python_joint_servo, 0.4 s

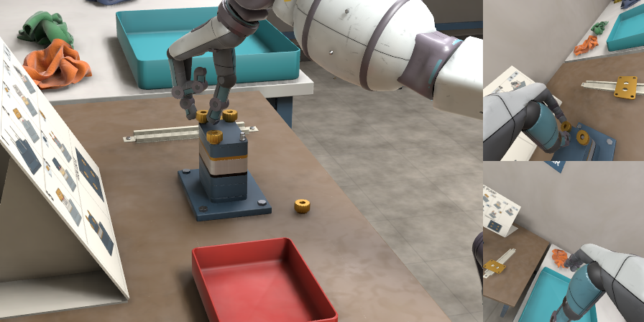R joints 29 106 -4 127 85 -58 42, 544 -429 445, 0 0 -100, 100 0 0, 119, tips 21 -14 152, 30 130 154, 6 130 155. L joints 59 38 -46 102 47 -69 14, 736 124 136, 0 0 -100, -85 52 0, 9, tips 19 -37 153, 23 -78 156, 9 -55 79. Torso joints 524. Camera 837 1342 585, -12 -91 -40, -99 13 1
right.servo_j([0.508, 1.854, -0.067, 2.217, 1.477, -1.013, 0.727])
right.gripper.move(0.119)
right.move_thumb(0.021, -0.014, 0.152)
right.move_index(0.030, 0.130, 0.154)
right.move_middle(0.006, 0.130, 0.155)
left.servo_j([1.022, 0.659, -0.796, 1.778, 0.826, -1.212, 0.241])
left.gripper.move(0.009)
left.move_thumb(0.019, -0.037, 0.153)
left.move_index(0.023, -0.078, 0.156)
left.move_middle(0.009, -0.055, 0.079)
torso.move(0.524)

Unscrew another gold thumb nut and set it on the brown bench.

left.servo_j([1.010, 0.652, -0.792, 1.800, 0.760, -1.230, 0.326])
left.gripper.move(0.011)
left.move_thumb(0.020, -0.035, 0.153)
left.move_index(0.023, -0.079, 0.155)
left.move_middle(0.009, -0.054, 0.080)
